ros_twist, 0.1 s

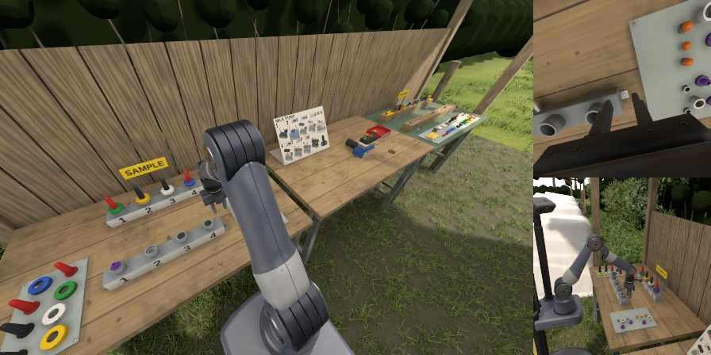R 535 12 954, 0 0 -100, -1 -100 0, 36. Base. Camera 12 108 1579, 62 -41 -67, -55 -84 0

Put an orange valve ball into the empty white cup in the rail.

twist: {linear: {x: 0.018, y: -0.220, z: -0.041}, angular: {x: 0.00, y: 0.00, z: 0.00}}
gripper: {position: 0.036}
cmd_vel: {linear: {x: 0.000, y: 0.000}, angular: {z: 0.00}}
